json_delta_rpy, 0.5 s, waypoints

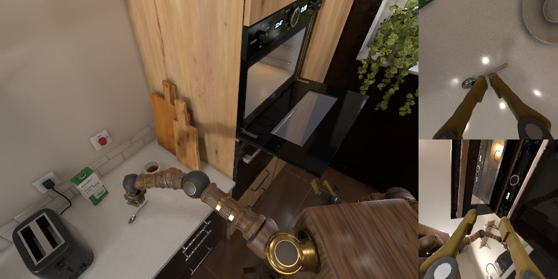R 413 -123 927, 37 49 79, 56 56 -60, 44. L 388 768 950, 14 17 -98, 70 -71 -3, 5. Camera -158 437 1901, 69 -3 -72, -8 -100 -4

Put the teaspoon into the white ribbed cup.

{"right": {"position": {"x": 0.0, "y": -0.1, "z": -0.1}}, "left": {"position": {"x": -4.0, "y": 4.2, "z": -8.7}, "rotation": {"roll": 4.5, "pitch": -3.1, "yaw": 27.6}, "grip": 0.11}}
